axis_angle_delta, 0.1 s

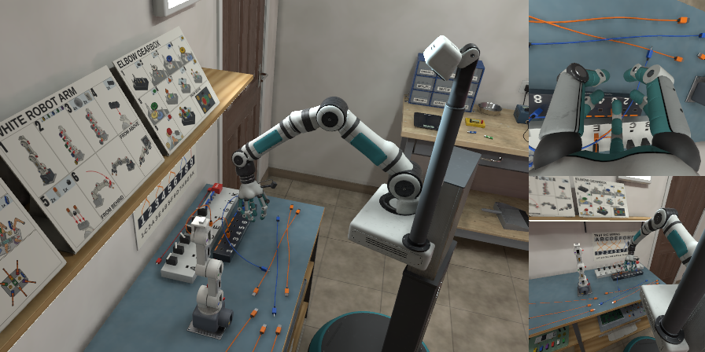R 566 187 160, -35 8 -93, 43 90 -9, 46, tips 0 -31 146, 29 -10 147, 18 25 146, -18 25 146, -29 -10 146. Base. Camera -232 1455 1289, 44 -72 -53, -84 -54 5

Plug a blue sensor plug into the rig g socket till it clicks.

position: -3.9 3.3 -2.0; rotation: 0.09 0.95 0.30 6.5; gripper: 4.6; thumb: 0.0 0.0 0.0; index: 0.0 0.0 0.0; middle: 0.0 0.0 0.0; ring: 0.0 0.0 0.0; little: 0.0 0.0 0.0
base: 0.0 0.0 0.0
